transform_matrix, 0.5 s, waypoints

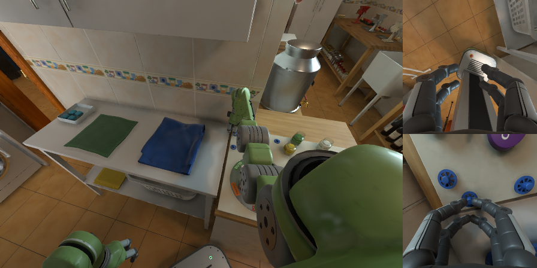R 593 -502 32, 0 0 -100, -57 82 0, 6, tips 18 -11 146, 18 11 147, -18 6 145, -18 -5 145. L 243 187 55, 0 0 -100, 36 -93 0, 40, tips 18 28 147, 18 -28 146, -18 -28 146, -18 28 147. Base. Camera 104 -37 709, 61 -30 -74, -45 -89 0
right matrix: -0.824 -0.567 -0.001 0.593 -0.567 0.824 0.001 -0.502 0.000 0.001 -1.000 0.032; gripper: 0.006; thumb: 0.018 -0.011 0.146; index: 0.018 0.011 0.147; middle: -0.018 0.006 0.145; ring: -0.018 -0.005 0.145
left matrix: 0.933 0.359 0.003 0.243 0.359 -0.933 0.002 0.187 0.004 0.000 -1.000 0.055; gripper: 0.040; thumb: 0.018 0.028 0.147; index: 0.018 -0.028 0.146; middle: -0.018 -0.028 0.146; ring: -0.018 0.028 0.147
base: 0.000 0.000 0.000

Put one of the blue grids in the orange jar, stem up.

right matrix: -0.821 -0.570 0.001 0.568 -0.570 0.821 0.000 -0.443 -0.001 0.000 -1.000 0.074; gripper: 0.000; thumb: 0.018 0.000 0.141; index: 0.018 -0.006 0.139; middle: -0.018 -0.007 0.138; ring: -0.018 0.008 0.139
left matrix: 0.933 0.359 0.003 0.243 0.359 -0.933 0.002 0.187 0.004 -0.001 -1.000 0.054; index: 0.018 -0.028 0.147; middle: -0.018 -0.028 0.147
